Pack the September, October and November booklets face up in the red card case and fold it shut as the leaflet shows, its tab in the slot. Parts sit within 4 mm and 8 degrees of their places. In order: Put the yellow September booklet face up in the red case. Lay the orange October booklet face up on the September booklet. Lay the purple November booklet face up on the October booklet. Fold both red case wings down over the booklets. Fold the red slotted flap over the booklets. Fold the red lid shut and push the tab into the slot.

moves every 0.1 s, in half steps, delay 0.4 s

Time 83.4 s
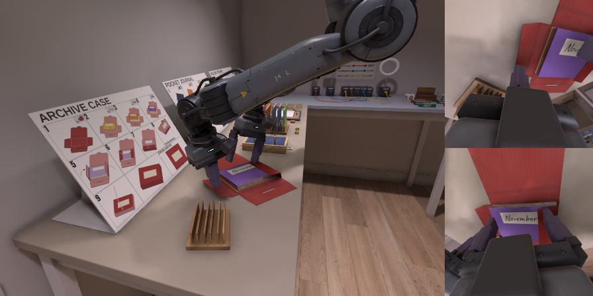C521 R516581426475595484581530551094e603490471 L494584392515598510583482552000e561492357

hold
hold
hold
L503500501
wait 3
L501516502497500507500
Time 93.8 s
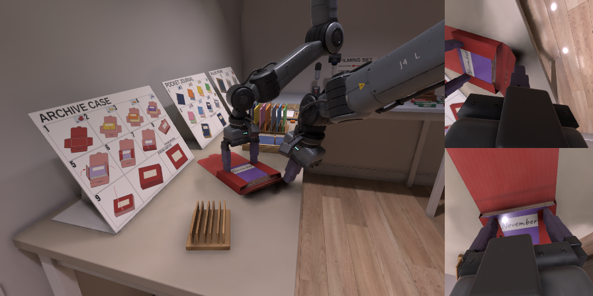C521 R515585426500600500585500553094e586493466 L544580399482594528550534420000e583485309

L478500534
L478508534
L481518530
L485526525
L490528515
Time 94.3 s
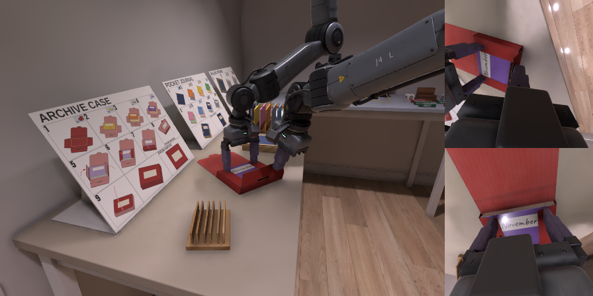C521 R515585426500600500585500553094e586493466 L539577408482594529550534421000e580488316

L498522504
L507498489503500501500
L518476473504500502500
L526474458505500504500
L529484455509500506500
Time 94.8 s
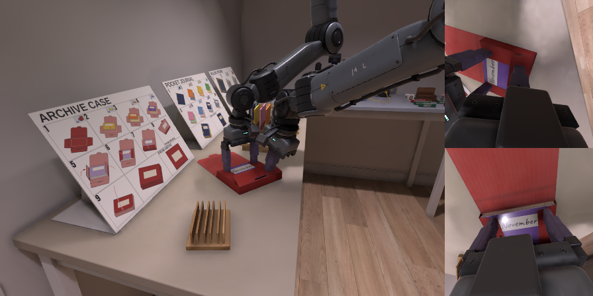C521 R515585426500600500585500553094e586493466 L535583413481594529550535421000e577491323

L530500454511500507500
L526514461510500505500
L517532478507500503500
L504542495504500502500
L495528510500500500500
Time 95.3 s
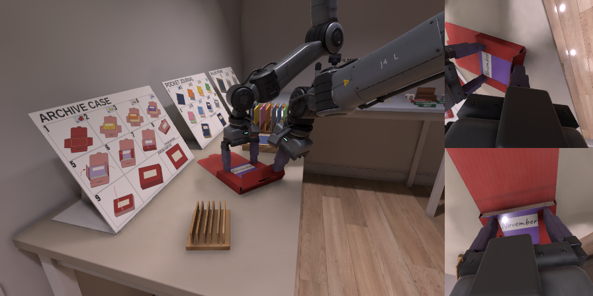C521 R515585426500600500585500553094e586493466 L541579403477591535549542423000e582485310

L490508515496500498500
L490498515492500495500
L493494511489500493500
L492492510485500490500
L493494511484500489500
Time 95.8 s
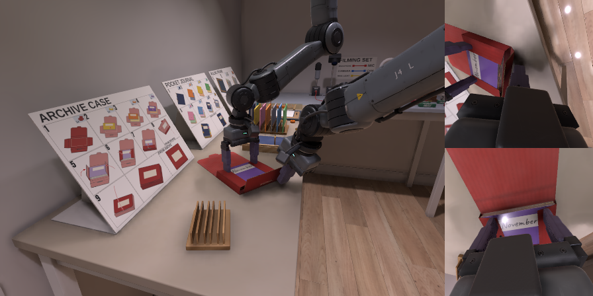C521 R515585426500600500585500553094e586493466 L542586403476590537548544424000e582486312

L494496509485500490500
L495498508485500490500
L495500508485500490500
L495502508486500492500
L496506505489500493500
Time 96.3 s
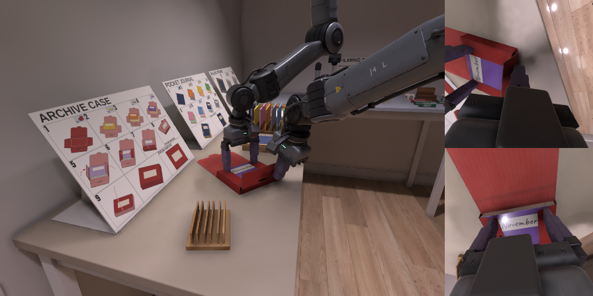C521 R515585426500600500585500553094e586493466 L540584406485596524551528419000e579489318

L498510504492500495500
hold
L501508497497500499500
L502508496
hold
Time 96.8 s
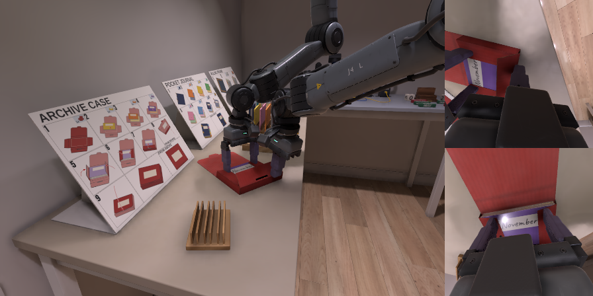C521 R515585426500600500585500553094e586493466 L539584408491599514553517417000e577491325

hold
hold
R498490508
R492476514501496497460
R486474523500488500460
R483478529500480500460
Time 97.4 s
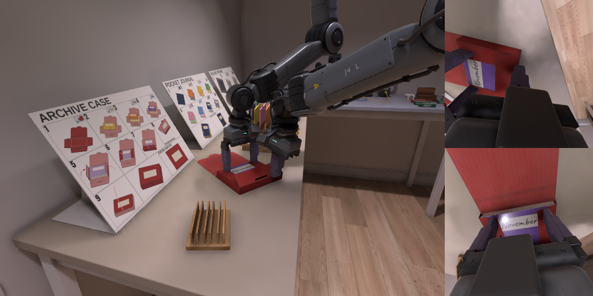C521 R515585426500600500585500553094e586493466 L539584408491599514553516417000e577491326

R486482534500474500500
R485484537500472500500
R485488542500470500460
R482490544500466500460
R484490543500464500460
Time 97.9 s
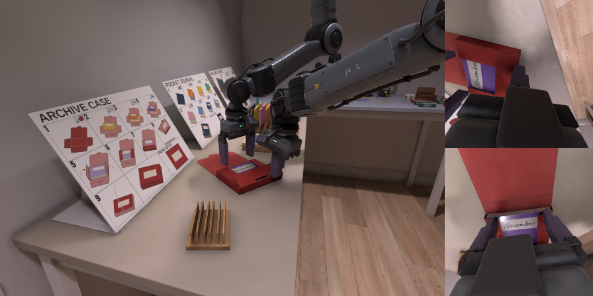C521 R512579432501600500576499565084e587493471 L539584408491599514553516417000e577491325

R484490543500466500460
R484492543500466500500
R483494541500464500500
R484494540500464500500
R486496539500466500500
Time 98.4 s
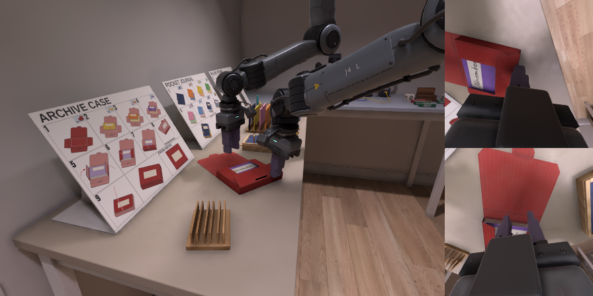C521 R507576444501600500552499585012e587493475 L539584408491599514553516417000e577491325

R488502535500466500500
R489506532500466500500
R491510528500466500500
R495514526500464500500
R497516525500464500500
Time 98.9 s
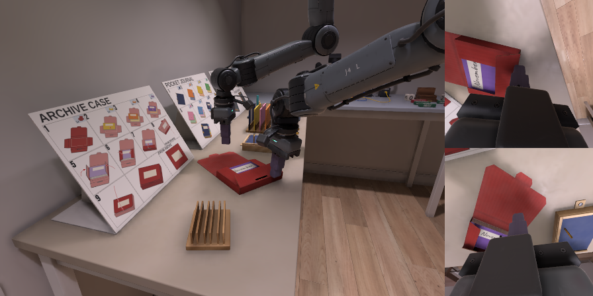C521 R503575455500600501520499598000e586493478 L539584408491599514553516417000e577491326

R496518524499466498500
R495518522497466499500e481500523
R496518524498466501500
R497516525500466500500
R495516522500466500500
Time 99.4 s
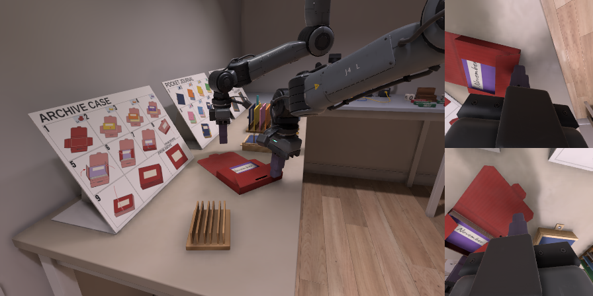C521 R501579462501600500486500599000e582493481 L539584408491599514553516417000e577491325

R497518523500464500500
R497516523500468500500
R497510514500480500500
hold
hold
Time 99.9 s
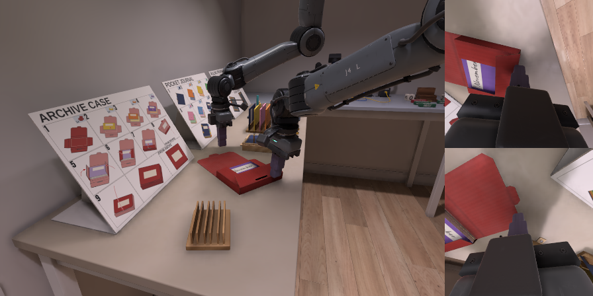C521 R500584468500600500454500589000e577492489 L539584407491599514553516417000e577492325

hold
R502516499
R505530497
R504526495
R504516495
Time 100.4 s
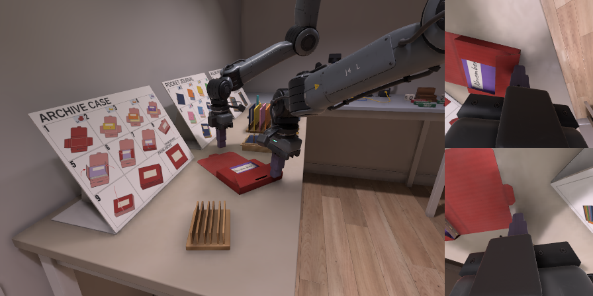C521 R500585470500600500446500584000e575492491 L539584407491599514553516417000e577492325

R506508491
R507502489
R506494491
R505484492
R506472491
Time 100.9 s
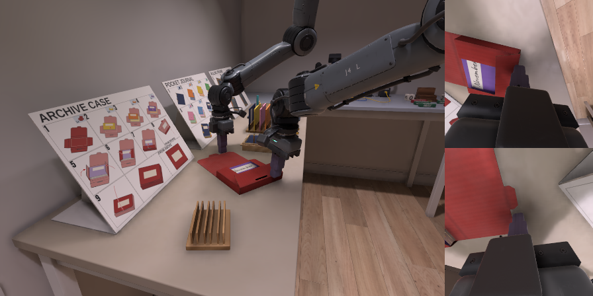C521 R501590468500600500446500584000e574492492 L539584408491599514553516417000e577492325

R509462488
R511454484
R514448480
R517448474
R521450469
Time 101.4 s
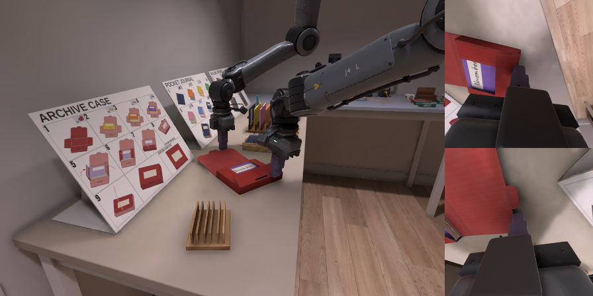C521 R502583467500600501447499585000e577492491 L539584408491599514553516417000e577492325

R523454465
R520460467
R502476487496500498500
R481494511493500497524
R465506519490500495500
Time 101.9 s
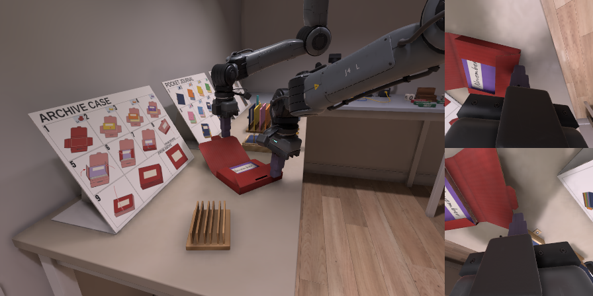C521 R506569460500600501446500584000e585493484 L539584408491599514553516417000e577492325

R457514514488500491500
R455522504488500491500
R461530500489500493500
R470538497491500496500
R478538495496500498500
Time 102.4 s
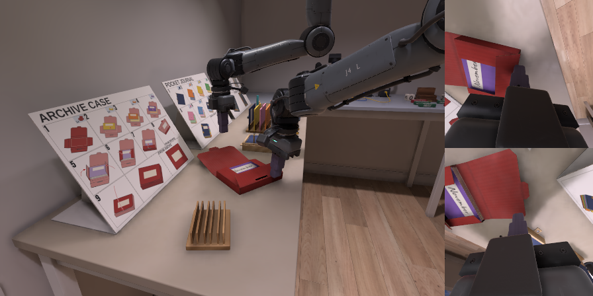C521 R500569462505600493447508584000e579494473 L539584407491599514553516417000e577492325

R489524497499500498500
hold
hold
hold
hold
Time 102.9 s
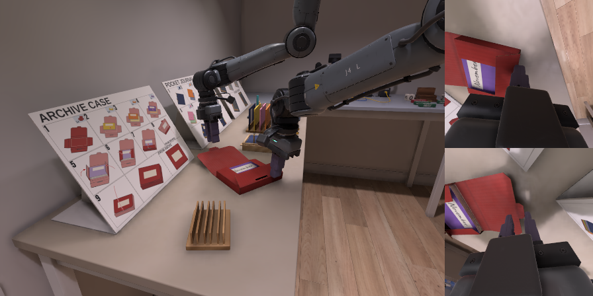C521 R492577461509599486447516583024e567494474 L539584407491599514553516417000e577492325

hold
R501514502
R501528502
R501532502
R500532500
R500530500
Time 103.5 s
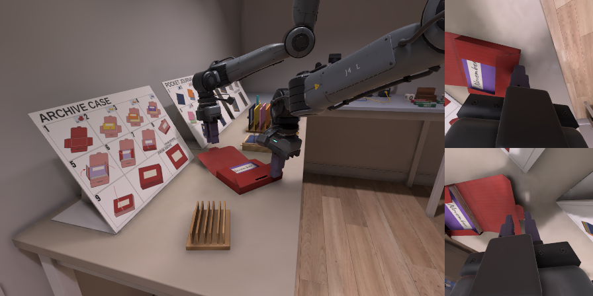C521 R492578461509599486447516583024e567494475 L539584407491599514553516417000e577492325

R500528500
R503518493
R507506489501500502500
R506500491509500506500
R506500494515500510500
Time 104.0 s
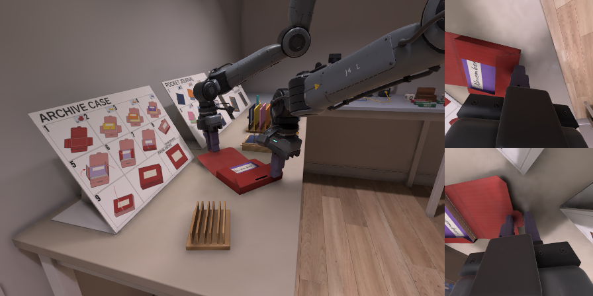C521 R492587461509599486447516583024e564493479 L539584407491599514553516417000e577492325

R506500494518500510500
R506500491518500510500
R506500491518500510500
R506498491516500511500
R506498491516500511500
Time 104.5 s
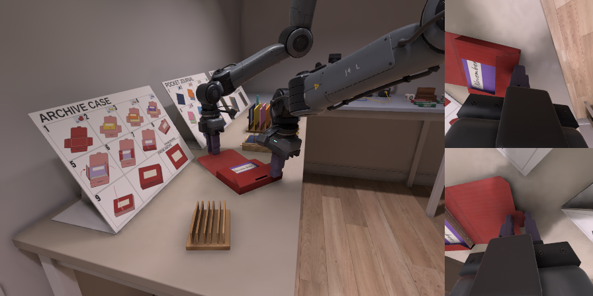C521 R492587461501600499447502585025e568493483 L539584408491599514553516417000e577492325

R504498495518500510500
R504498495518500510500
R505500492518500510500
R506504491514500508500
R506506491
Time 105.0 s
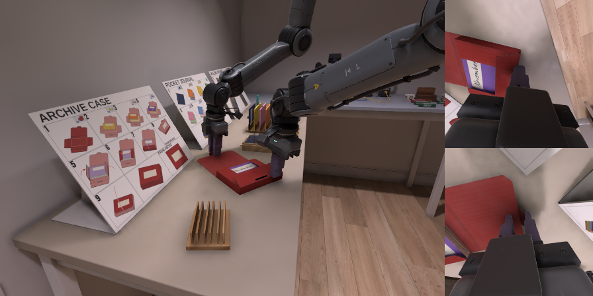C521 R493587459490598516448481583024e568492491 L539584408491599514553516417000e577492325

R505506490493500497500
R505506490485500490500
R507506489482500490500
R509506488482500490500
R506506491481500488500
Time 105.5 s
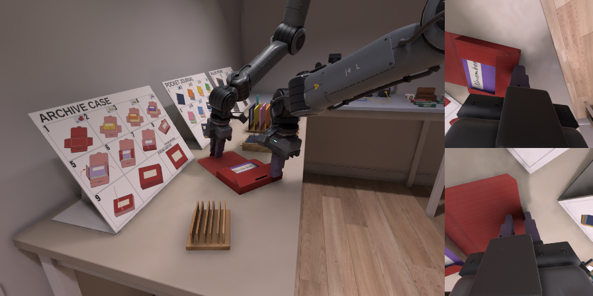C521 R495588457488597520448476582024e565491493 L539584408491599514553516417000e577492325

R502506499482498490500
R497500507497500499500
R494492513513500506500
R490486518509500504500
R487482522497500499500
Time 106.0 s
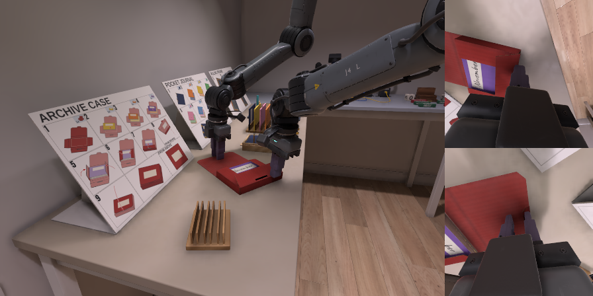C521 R496589455497600505447494584024e570493486 L539584408491599514553516417000e577492325

R487466517490500495500
R492454514488500491476
R490468515490500495500
R489492521495500496500
R487502522496500498500
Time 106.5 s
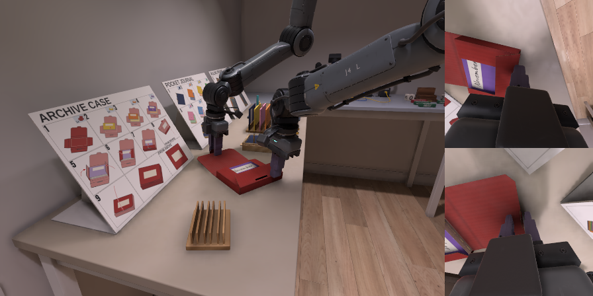C521 R493583460497600505447494584024e571493488 L539584408491599514553516417000e577492325

R487504517496500498500
R495502510
R498500504
hold
hold
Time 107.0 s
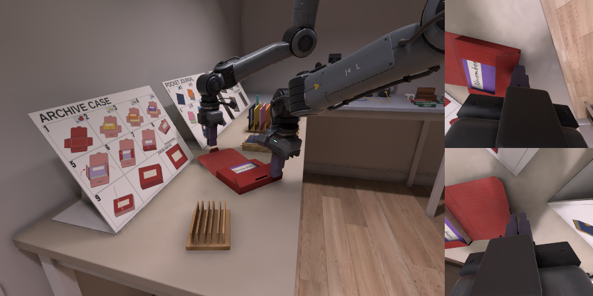C521 R490581465500600500447500585000e570493484 L539584408491599514553516417000e577492325

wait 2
Re494498509
Re486494523
Re479492531
R500500500e474490534
Re471488534
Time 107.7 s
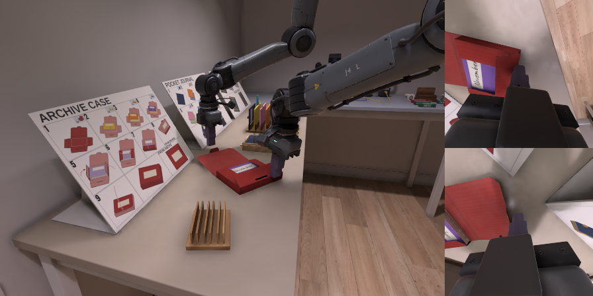C521 R490581465500600500447500584000e569493485 L539584407491599514553516417000e577492325

Re470486535
Re468486536
Re467484534
Re464480533
Re464478533
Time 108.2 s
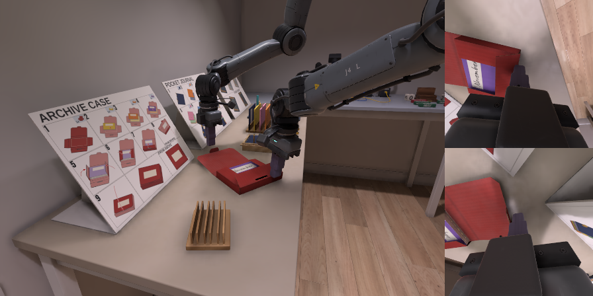C521 R490581465500600500446500584000e562490494 L539584407491599514553516417000e577491325

Re463478532
Re462476530
Re462474525
Re461472524
Re460472522
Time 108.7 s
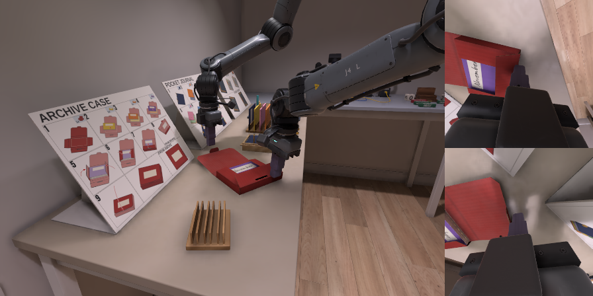C521 R490581465500600500447500585000e552485503 L539584407491599514553516417000e577492325

Re460472519
R500502500e464474514
R502516496e477488500
R506534494e492502486
R506536491
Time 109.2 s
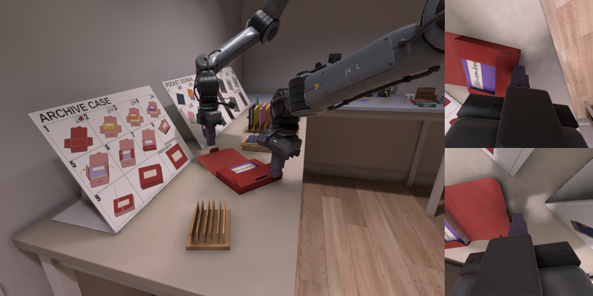C521 R490581465500600500447500585000e541477510 L539584407491599514553516417000e577492325

R505530490
R507518489
R509506488
R505488490
R505474490
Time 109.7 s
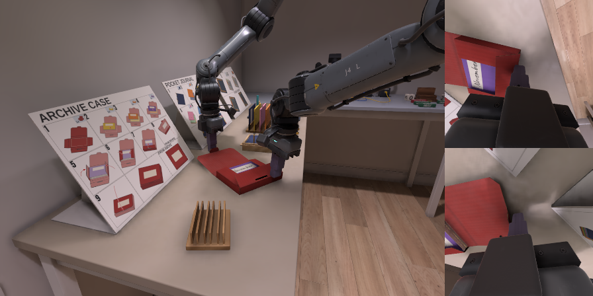C521 R491588463500600500447500585000e538477507 L539584407491599514553516417000e577491325

R508466486496500498500
R512458481493500497500
R517452474490500495500
R520448467488500491500
R525448459485500490500e498492513
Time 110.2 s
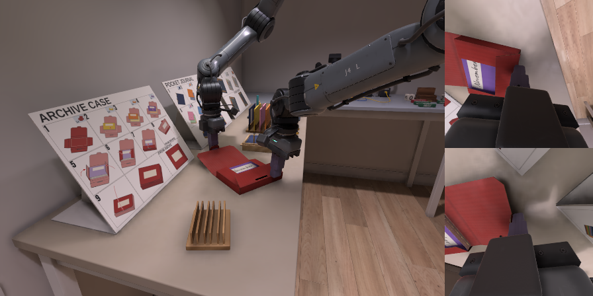C521 R492584461501600500447500585000e539477508 L539584408491599514553516417000e577491325

R530448454485500490500e496490512
R534454447482500490500e499496505
R536464443481500488500
R537476445478500487500
R534490447475500485500
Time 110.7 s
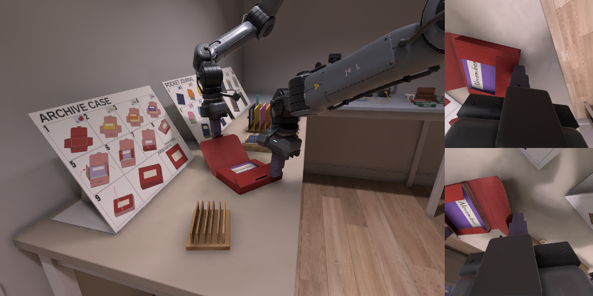C521 R498570453507599489447513584000e539474512 L539584407491599514553516417000e577491325

R526520461474500483500
R513548478474500483500
R506560491477500486500
R503562493481500488500
R502560496485500490500
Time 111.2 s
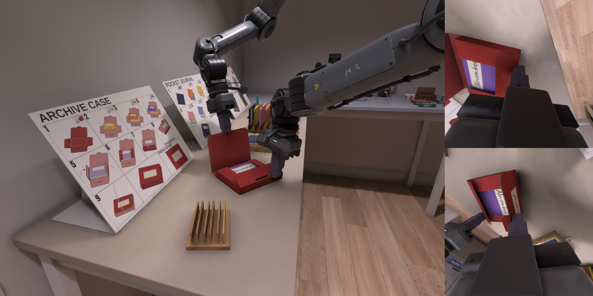C521 R507568438522592466451540577000e541477510 L539584407491599514553516417000e577491325

R501554497490500495500
R503548498
R503540498
R502524499503500501500
hold
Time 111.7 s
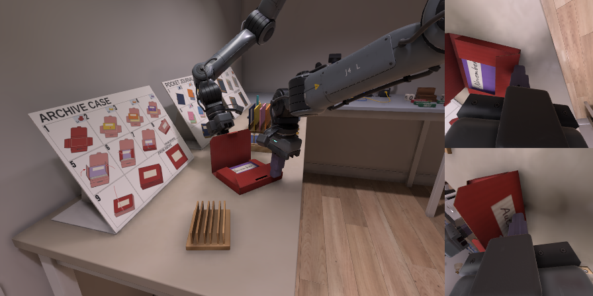C521 R507582437530583453455555570000e537480499 L539584407491599514553516417000e577491325

hold
hold
hold
R503496498507500503500
R504490495512500509500
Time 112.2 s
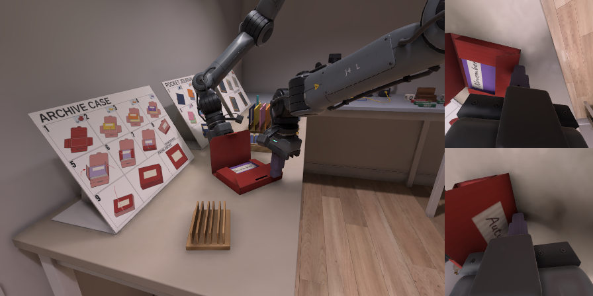C521 R508588437530584454455555571000e536481494 L539584407491599514553516417000e577491325

R505488492512500509500
R503488489511502507500
R502486487510500505500
R502486485510500505500
R503488482511500507500
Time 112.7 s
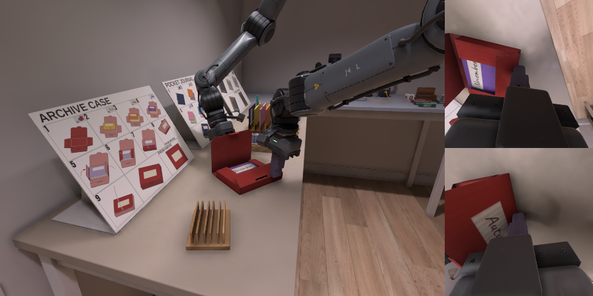C521 R508586436525588461452547575000e539481498 L539584407491599514553516417000e577491325

R505490478509500506540
R504490476506502506540
R506488475505502504540
R509490472504500502540
R509490472500500500540
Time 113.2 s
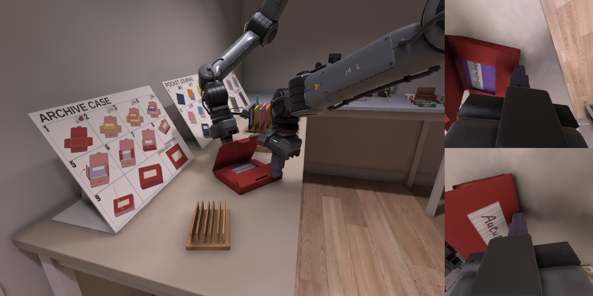C521 R509583432520593469450537579000e541482499 L539584407491599514553516417000e577491325

R508488481490502495540
R505486492482500490540
R502492499488500491540
hold
R500500500
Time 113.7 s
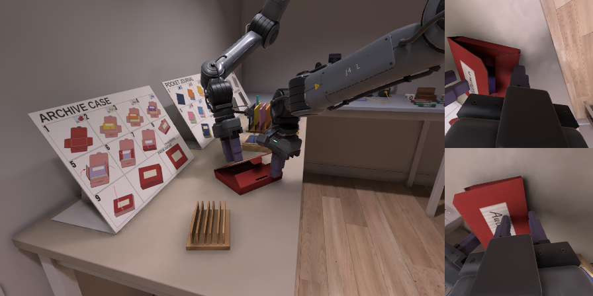C521 R511580426521592466451540578060e542483497 L539584407491599514553516417000e577491325

R500502500498500501500
R503510498495500499500
R506518494492500495500
R508512486499500498500
R510500482507500503500
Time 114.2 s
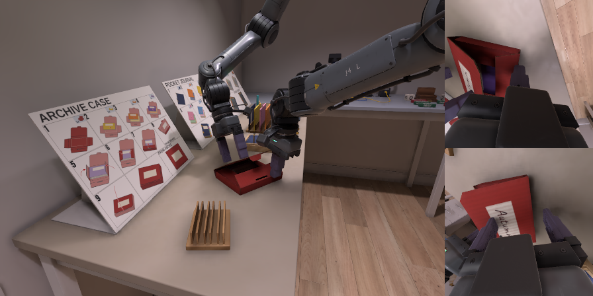C521 R511580425523590462452544576093e541483498 L539584407491599514553516417000e577491325

R513498483511500507500
R511498484514500508500
R511500484515500510500
R508502486516500511500
R508506490519500512500
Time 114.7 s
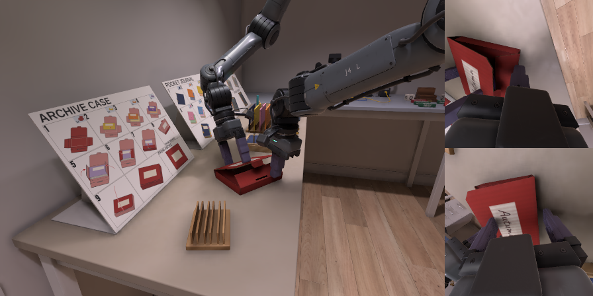C521 R514582422522591465451541577093e542484495 L539584407491599514553516417000e577491325

R506508491518500510500
R506504494511500507500
hold
hold
hold
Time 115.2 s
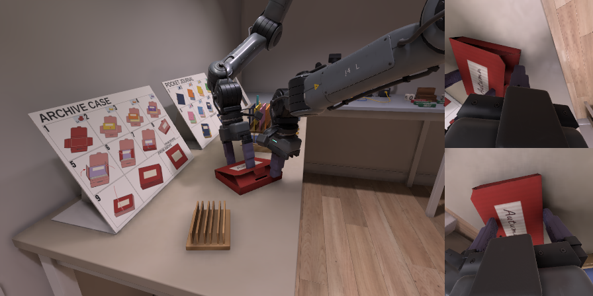C521 R515582419512597481448523582094e544485492 L539584408491599514553516417000e577492326

R502502499
R502502496
hold
hold
R503500498
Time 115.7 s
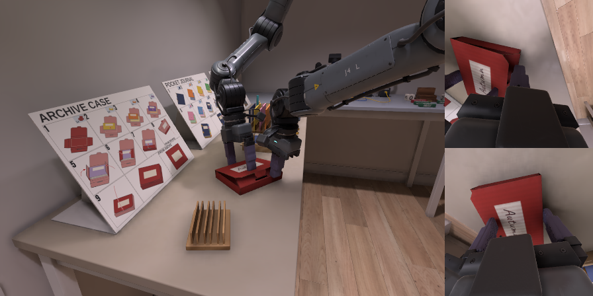C521 R515583419512597481448522582094e544486492 L539584408491599514553516417000e577491325

hold
hold
hold
R502502499504500502500
R502504496508500505500
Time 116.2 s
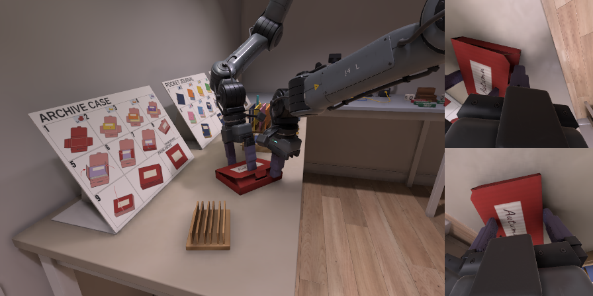C521 R516583419512598481448522582094e544486492 L539584408491599514553516417000e577492325

R504504495508500505500
R504504495507500503500
R505504492505500501500
hold
R503502493501500502500
